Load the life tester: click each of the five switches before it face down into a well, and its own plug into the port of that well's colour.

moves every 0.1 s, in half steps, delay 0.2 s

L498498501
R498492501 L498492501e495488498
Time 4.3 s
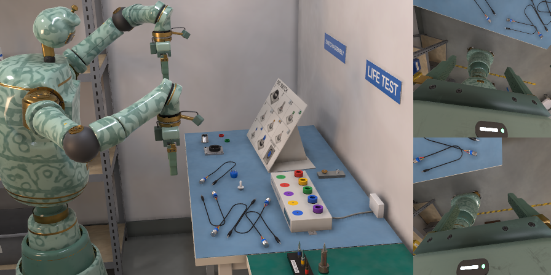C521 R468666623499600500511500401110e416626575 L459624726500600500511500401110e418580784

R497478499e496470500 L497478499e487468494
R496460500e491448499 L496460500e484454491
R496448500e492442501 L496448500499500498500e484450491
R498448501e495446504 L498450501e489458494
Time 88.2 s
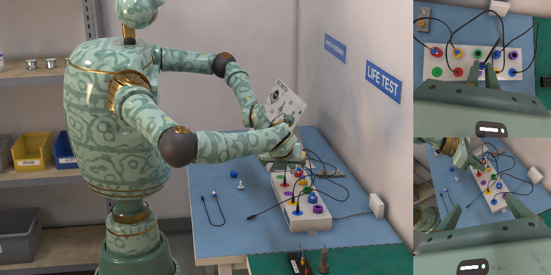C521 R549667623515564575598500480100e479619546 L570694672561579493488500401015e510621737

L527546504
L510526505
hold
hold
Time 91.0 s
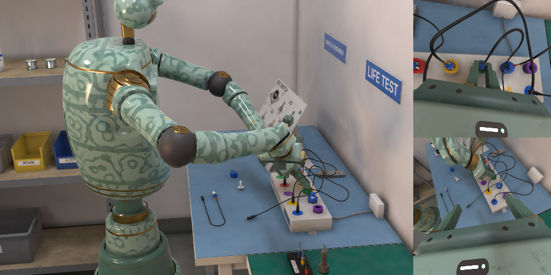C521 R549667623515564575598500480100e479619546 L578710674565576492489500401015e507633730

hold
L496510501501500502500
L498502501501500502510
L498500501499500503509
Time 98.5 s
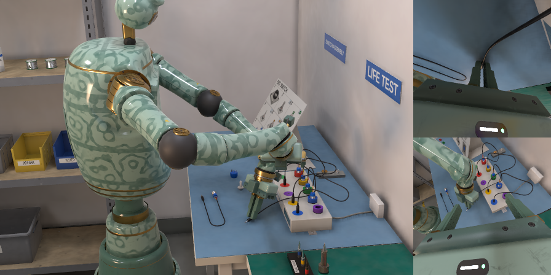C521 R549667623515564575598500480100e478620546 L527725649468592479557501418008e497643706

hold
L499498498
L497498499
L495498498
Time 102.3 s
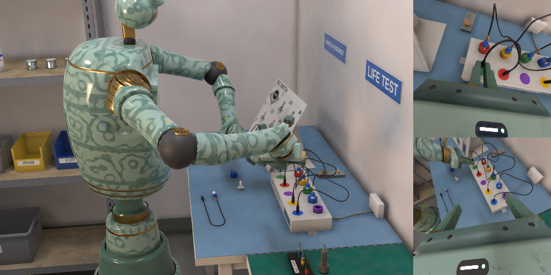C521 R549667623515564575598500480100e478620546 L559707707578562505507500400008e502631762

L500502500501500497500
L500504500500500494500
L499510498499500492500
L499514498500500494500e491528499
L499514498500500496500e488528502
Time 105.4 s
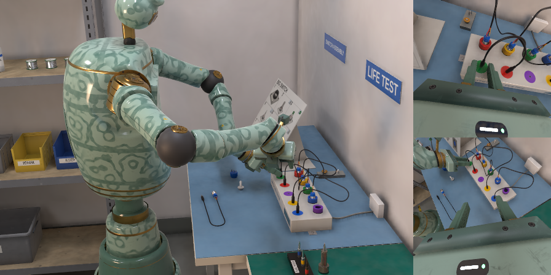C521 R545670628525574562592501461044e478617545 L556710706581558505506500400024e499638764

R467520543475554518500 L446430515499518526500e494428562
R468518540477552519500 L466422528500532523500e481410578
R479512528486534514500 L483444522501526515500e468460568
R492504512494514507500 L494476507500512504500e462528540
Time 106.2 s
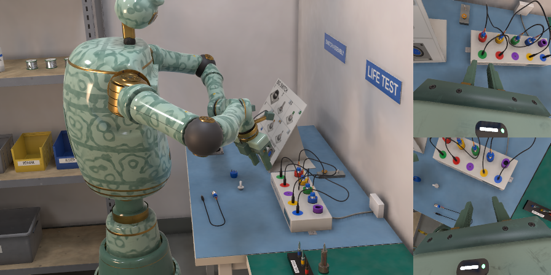C521 R535676639533590528564500424044e493617556 L543692710568573492489500401024e489634782

Le455570496
Le456570491
Le454568486
L502498499e452566480
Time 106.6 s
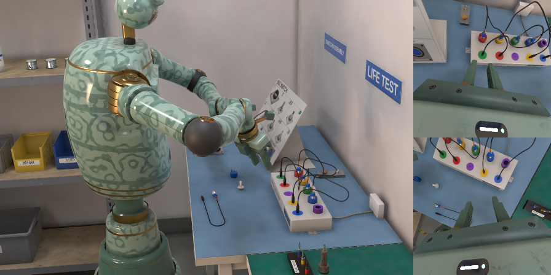C521 R535676639533590528565500424044e493617556 L543693710568573492489500401024e480649782

L502496499499500496500e451566472
Le448568466
L500498500501500497500e449566457
R494502507497508503500 L499486509502508499540e459540477
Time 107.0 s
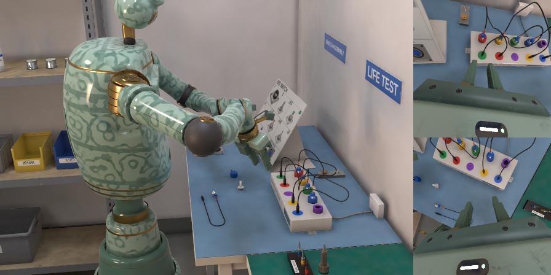C521 R535676639533590528565500424044e493617556 L543692710568573492489500401024e472659778

R480510525491528514500 L495454526499526498540e477486535
R469518542485546523500 L493430543499544498540e491436587
R466522550483552528500 L494428552499554496538
R465522548486552531500 L494436552499556496500
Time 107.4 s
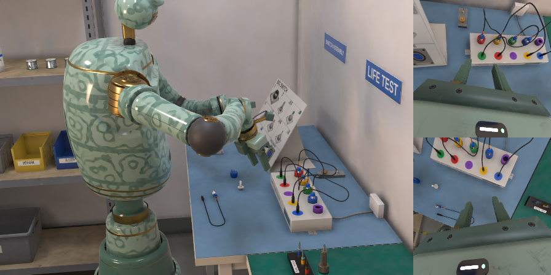C521 R533677641531592523558501418044e497617560 L543688712567573486480500402062e464666777

R463522544491552531500 L493442550498558494500
R462522545493552533500 L494452552496560495500
R465520548498552533500 L498464555494558496500
R467522549500552532500 L501470558492558495500
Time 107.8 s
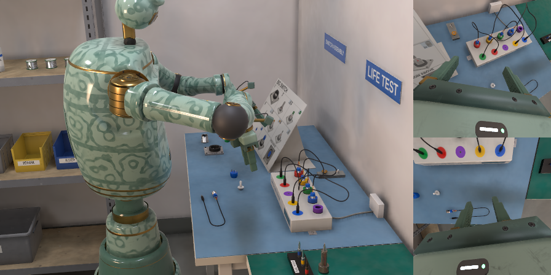C521 R525682652512599502518500402044e513614582 L541674724556571457439501421100e458643800

R467524547504552533500 L501478553492556495500
R466524545506552532500 L500486545493550494500
R467524547510552532500 L500492532494540496500
R469524546514552531500 L499494520497526497500
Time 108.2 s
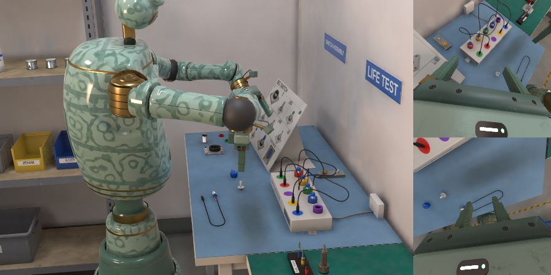C521 R518687663489599502479500402044e516617592 L541669736535566434412499453100e457636804

R471524546517552528500 L497496508499512498500
R470524544518550525500 L498498501500504500500
R470526544521552526500 L497500499
R470530544524552523500
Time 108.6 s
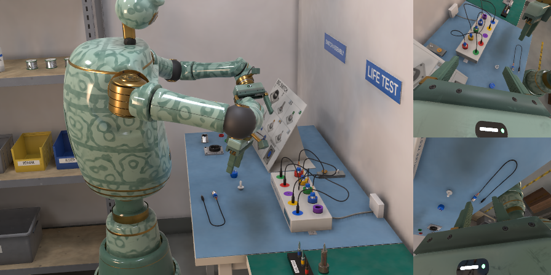C521 R511692673471594519444500417044e515625592 L541668740525564427405500468100e459636803

R472532543527552520500
R472534543528552517500
R473540541529550514500
R472548539530550512500
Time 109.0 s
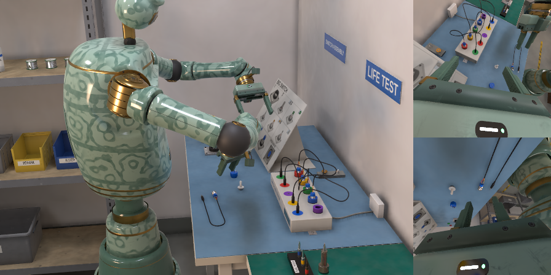C521 R505699682468583546417499445044e509637587 L541668740524564427405500468100e459637803

R473558536529546508500e433586477
R477564528526538505500e433582487
R485558517516524502500
R494542507508512499500
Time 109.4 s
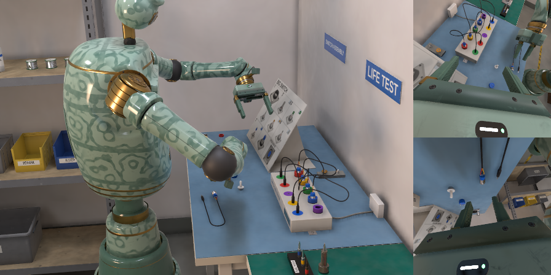C521 R500708690480570568404499473044e500650583 L541668740524564427405500468100e459636803

R499522503
hold
hold
R499498498
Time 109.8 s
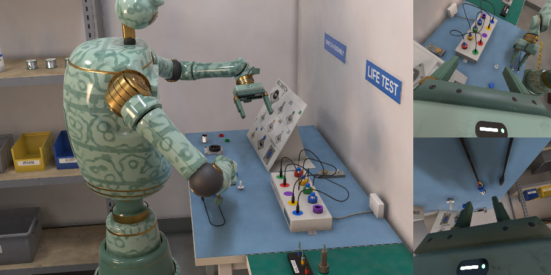C521 R498718693488564576401500484044e493658583 L541668740524564427405500468100e459636803

hold
hold
L500502500
hold
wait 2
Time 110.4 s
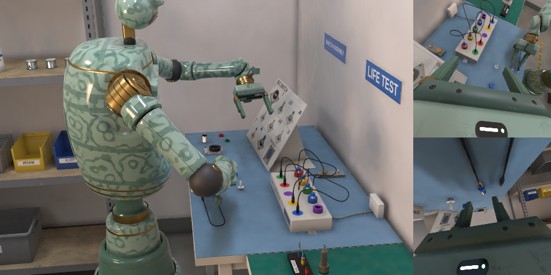C521 R498717692488564576401500484044e493658583 L541668740524564427405500468100e459637803

R496510500500500500490
R494522500
R494530500
R496532500
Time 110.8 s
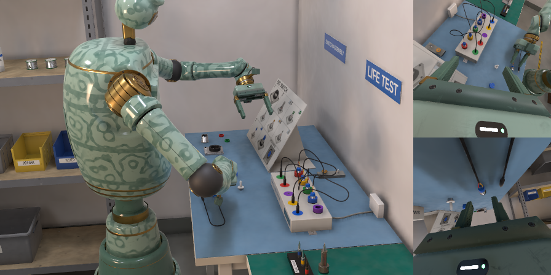C521 R498719692488564575401500484034e492659584 L541668740524564427405500468100e459637803

R497526499
R500518500
R500510500
hold
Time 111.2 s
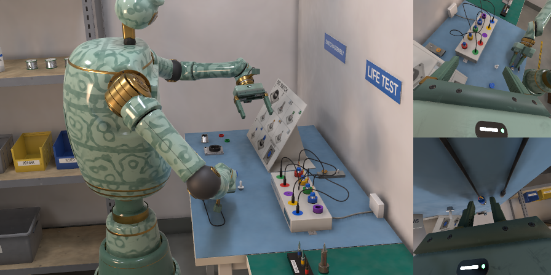C521 R497725692488564576401500484034e491661585 L541668740524564427405500468100e459637803

hold
R499500498500500500466
hold
R500500500
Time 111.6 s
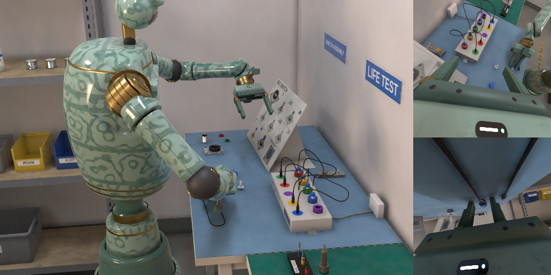C521 R497726692488564576401500484034e491661585 L541668740524564427405500468100e459637803

hold
hold
hold
hold
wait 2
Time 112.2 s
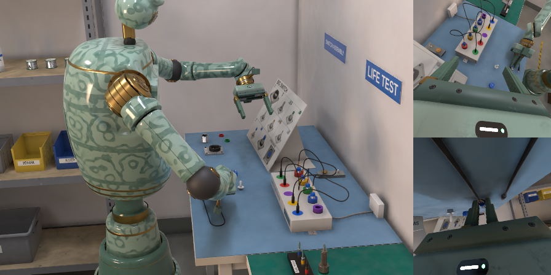C521 R497726692488564576401500484015e491661585 L541668740524564427405500468100e459637803

R500502500
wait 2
R505478496497498497500
R512452491490496497500
R527430481481488496500
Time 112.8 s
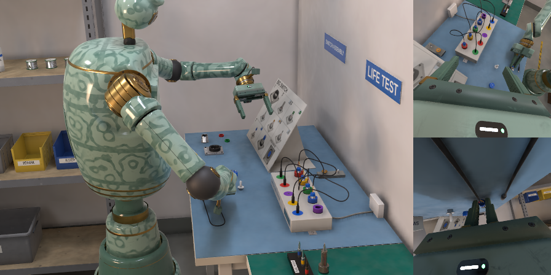C521 R497724692488565575401500484015e491661585 L541668740524564427405500468100e459637803

R540422471472480494500
R548424462464474490500
R550432457459472488500
R551438455456470485500e564400533
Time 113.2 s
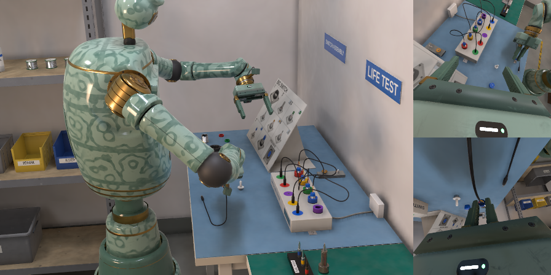C521 R505709686483578560404501472015e502647584 L541668740525564427405500468100e459637803

R550444453455468483500
R550452453455468479500
R550458453456466476500
R552462452457466472500
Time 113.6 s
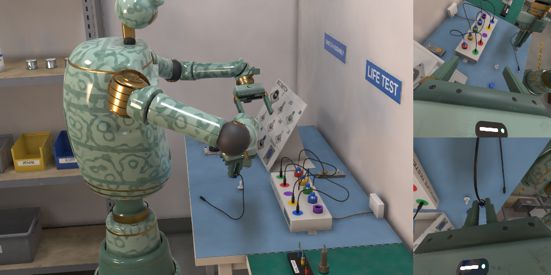C521 R515699678484593533412501453015e512632589 L541668740524564427405500468100e459637803

R552466452459468471500
R556468450460468468500
R560472451461468466500
R566476453464466462500
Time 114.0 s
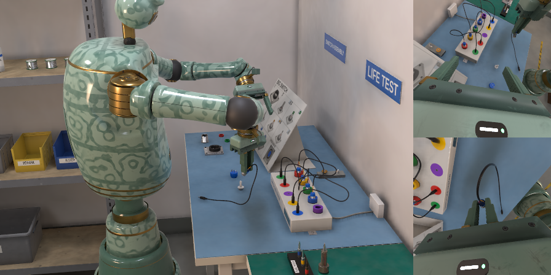C521 R528691666503600498427501431015e518614598 L541668740524564427405500468100e459637802

R570480454468468461500
R576486453472470461500
R585492454475470463500
R596502454480474465500
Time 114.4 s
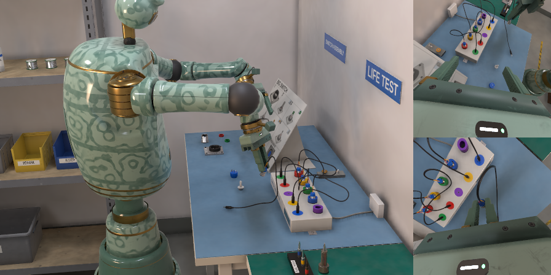C521 R543687656532592480445500416015e519608600 L541668740524564427405500468100e459637802

R601512457484478470500
R603526460489484476500
R599542462494488483500
R584556463496492489500
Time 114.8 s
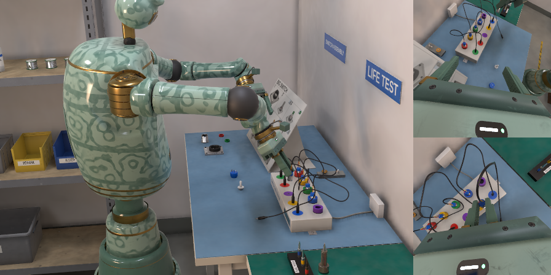C521 R561689648553581476459500409015e518611598 L541668740525564427405500468100e459637803

R566564466
R541558473
R521544481e498524505
R507524491e500510504
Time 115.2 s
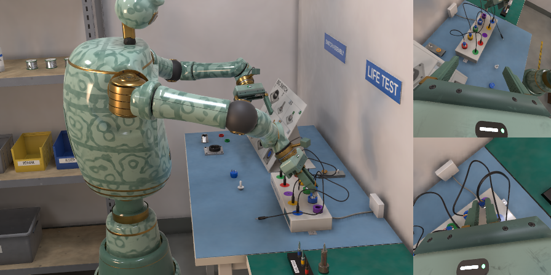C521 R578702641559577476463500407015e517622598 L541668740524564427405500468100e459637803

hold
R500502500500498500500
R498500501
hold
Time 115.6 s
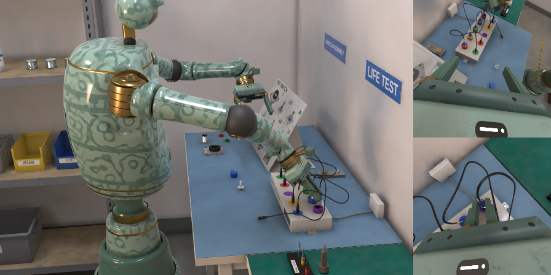C521 R579705640560577477464500407015e517623599 L541668740525564427405500468100e459637803

hold
R497504499
R497510497499502498500
R497516499
R498520501
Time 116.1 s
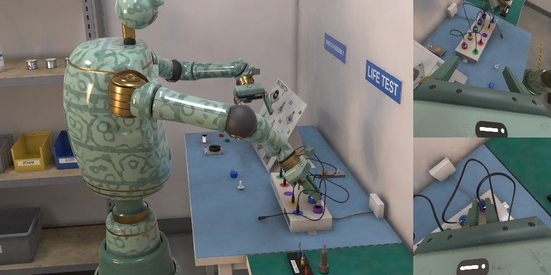C521 R579705639560577477464500407015e517624598 L541668740524564427405500468100e459637803

R498518501
R499514498
hold
hold
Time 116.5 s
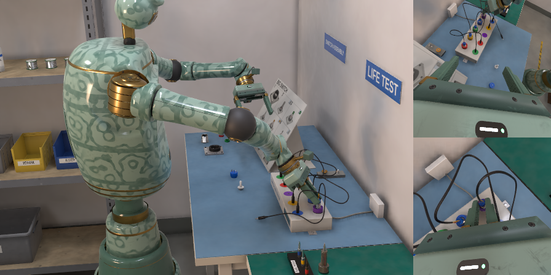C521 R579709639560576476463500407015e516627600 L541668740524564427405500468100e459637803

hold
hold
hold
hold
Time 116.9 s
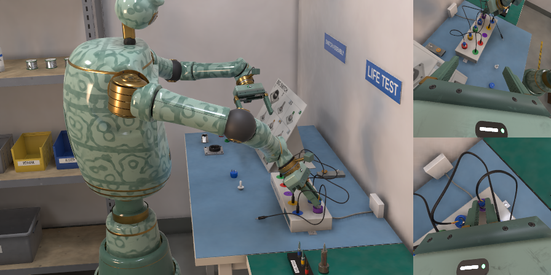C521 R579710639560576476463500407015e516627600 L541668740524564427405500468100e459637803

hold
R501506497
R499514498
R499518498
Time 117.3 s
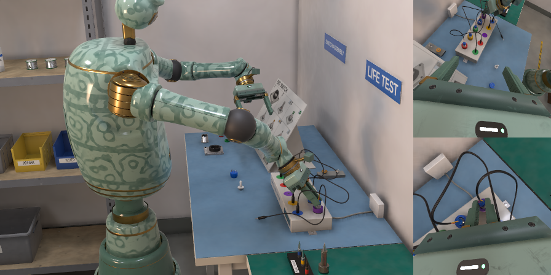C521 R579710639560576476463500407015e516627600 L541668740524564427405500468100e459637803

R499522498501500502500
R499526498502500506500
R497528499
hold
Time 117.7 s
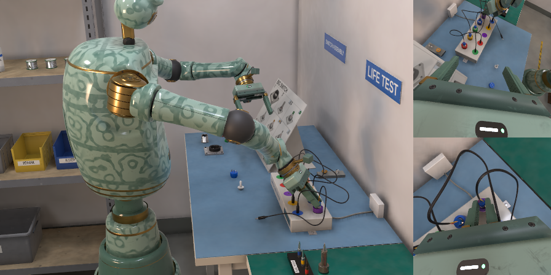C521 R579711640561576476463500407016e516629601 L541668740525564427405500468100e459637803

hold
R500526496506500517500
R499528496511500528500
R499528496509500522500e501498502
